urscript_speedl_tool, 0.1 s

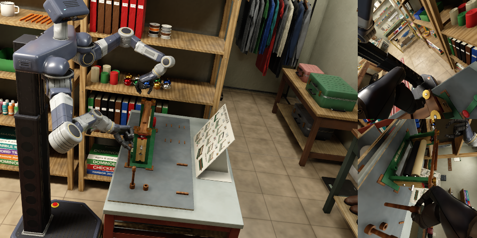R -105 931 1437, 64 70 -30, 43 0 90, 2, tips 15 34 124, 16 59 125, 6 44 63, -10 41 57, -22 41 52. L -85 835 1896, 0 100 0, 100 0 0, 34, tips 15 -23 124, 24 -71 126, 6 -71 125, -10 -40 66, -21 -39 60. Base. Camera 1114, 7 46 89, 99 -14 0

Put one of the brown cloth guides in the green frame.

speedl(in_tool([0.113, 0.194, -0.125, -0.46, -0.01, -0.45]), a=5) # right
rq_move(255) # right
set_thumb([0.000, 0.000, 0.000]) # right
set_index([0.000, 0.000, 0.000]) # right
set_middle([0.001, 0.011, -0.005]) # right
set_ring([0.000, 0.000, 0.000]) # right
set_little([-0.004, 0.010, -0.008]) # right
speedl(in_tool([0.000, 0.000, 0.000, 0.00, 0.00, 0.00]), a=5) # left
rq_move(166) # left
set_thumb([0.000, 0.000, 0.000]) # left
set_index([0.000, 0.000, 0.000]) # left
set_middle([0.000, 0.000, 0.000]) # left
set_ring([0.000, 0.000, 0.000]) # left
set_little([0.000, 0.000, 0.000]) # left
set_base([0.000, 0.000, 0.00])
